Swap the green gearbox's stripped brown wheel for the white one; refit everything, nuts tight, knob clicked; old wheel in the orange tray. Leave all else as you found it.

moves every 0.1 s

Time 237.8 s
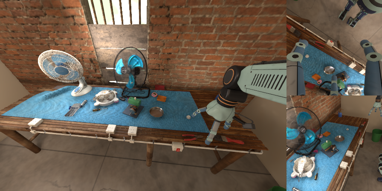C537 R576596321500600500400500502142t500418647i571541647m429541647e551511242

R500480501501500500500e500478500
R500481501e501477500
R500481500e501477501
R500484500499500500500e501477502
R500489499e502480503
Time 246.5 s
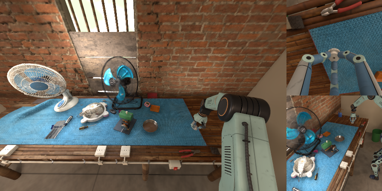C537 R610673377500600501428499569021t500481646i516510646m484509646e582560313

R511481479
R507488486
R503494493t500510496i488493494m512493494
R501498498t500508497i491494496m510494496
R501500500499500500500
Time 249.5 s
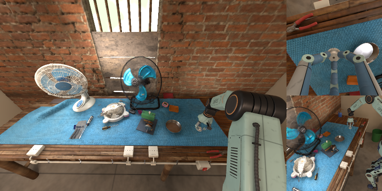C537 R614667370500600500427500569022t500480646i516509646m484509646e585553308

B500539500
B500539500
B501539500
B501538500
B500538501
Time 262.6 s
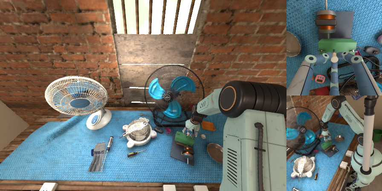C537 R585668357500600500438500578013t500486646i513508646m488508646e568541303

R473491505
R460498506
R454505508
R452509508500500501500
R456516507
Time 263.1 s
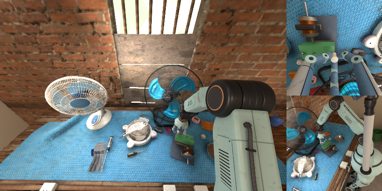C537 R564668361500600500438500578013t500486646i513508646m488508646e558540304

R461525507
R468534506
R479542503
R489547501
R496548500
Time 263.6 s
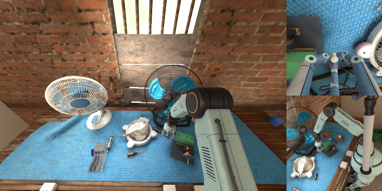C537 R550688363500600500438500578013t500486646i513508646m488508646e551554315

R499543500
R500534500
R500525499
R500516499
R500509499t500527483i468479471m531480472
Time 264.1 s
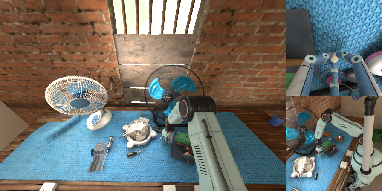C537 R549705363499600500438500578013t500486646i513508646m488508646e550567322

R500503500
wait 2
Rt500515492i482488488m518489488
R500500500t500501500i499500500m501500500
Rt500498500i502501500m498501500
R500500500t500496500i503502500m497502500
R500500500t500493500i506503500m494503500
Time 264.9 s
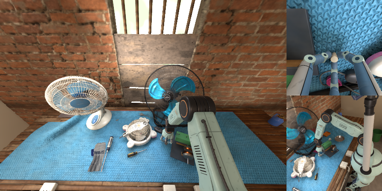C537 R549705363499600500438499578017t500483647i515509647m486508646e550567322

Rt500493500i506503500m493504500
Rt500496500i504502500m495503500
Rm498501500
R500498500
R500489500
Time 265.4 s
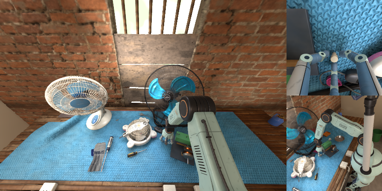C537 R549705363499600500438499578031t500477647i520512646m480512646e550567322

R500479500
R500469500
R501463500
R503457499499502500500
R506454497499504500500
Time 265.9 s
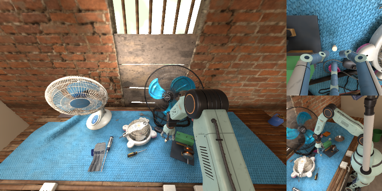C537 R550687363499600500439499579031t500477647i520512646m480512646e551553315

R514456493500510500500
R523463488500516500500
R534474483499523500500
R541486482499528500500
R546491485499531500500
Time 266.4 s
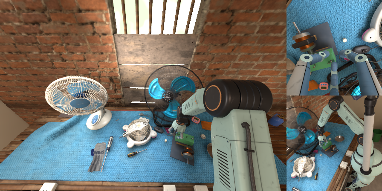C537 R565670356499600501470499595031t500477647i520512646m480512646e558539303

R547493489499531500500
R547493494499530499500
R548494498499530499500
R543501501500527499500
R537508502500523499500
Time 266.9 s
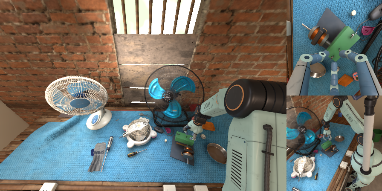C537 R588667353499600500522500598031t500477647i520512646m480512646e571539301

R523514501500514499500
R509516500500505500500
R501510500500501500500
hold
hold
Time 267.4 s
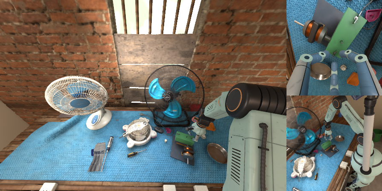C537 R596673353499600500539501592031t500477647i520512646m480512646e575543303

hold
R500504501500497499500t500502499i497498499m502499499
R500508501500495499500t500506498i493496497m507496497
R500510500500496500500t500502499i497499499m502499499
R500510500t500505499i494497498m506496498
